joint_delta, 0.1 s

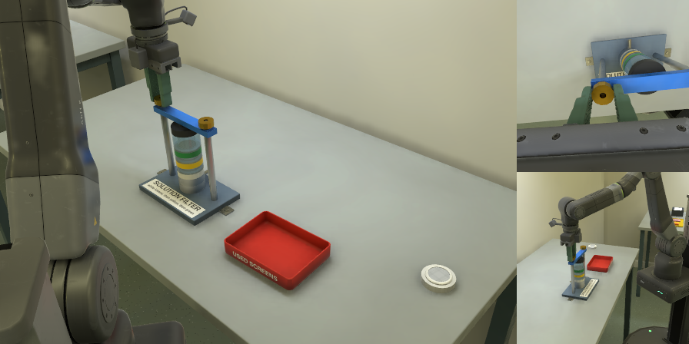R joints 6 33 73 0 74 -132, 577 -120 202, 0 -1 -100, -81 -59 1, 28. Torso joints 457. Camera -444 -193 668, 83 -10 -55, -14 -99 -4

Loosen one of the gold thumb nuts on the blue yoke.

R500500500500500348515
